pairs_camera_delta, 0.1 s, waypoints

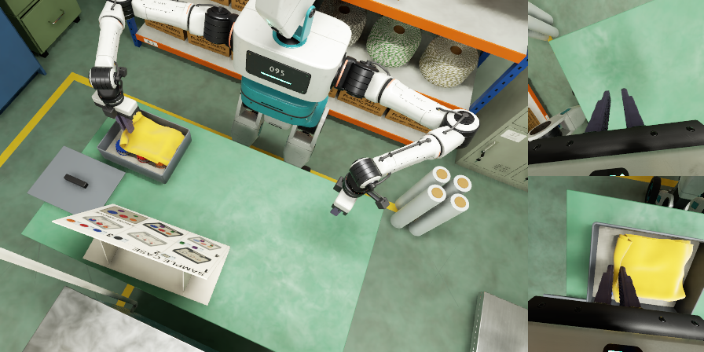R -472 -168 1238, -8 41 91, 92 38 -9, 12. L 231 99 1121, -8 41 91, -54 75 -39, 24. Base. Camera 1171, 8 -41 -91

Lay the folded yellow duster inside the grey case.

R: position x=+1 y=+0 z=-1 rotation rx=-0.8 ry=-0.2 rz=+0.1 grip=+10 | L: position x=-1 y=+0 z=+0 rotation rx=-0.2 ry=+0.2 rz=+0.3 | base forward=+0 left=+0 turn_left=+0.0
